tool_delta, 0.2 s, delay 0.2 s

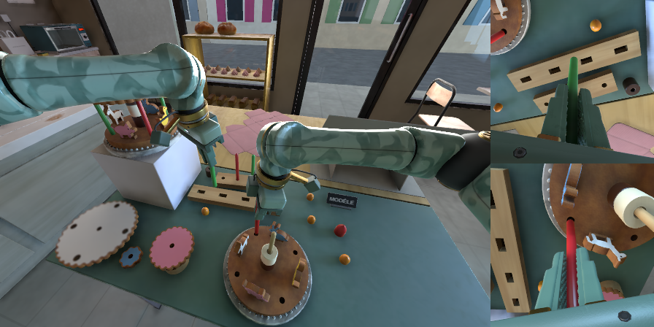R 35 383 251, -15 99 -1, 6 0 -100, 11. L -91 288 342, 11 99 10, -71 0 70, 11. Base. Head 0 41. Camera 535, 0 66 75, 100 0 0

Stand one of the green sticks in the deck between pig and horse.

R501500511500500500497 L500500500500500500497 B500500500
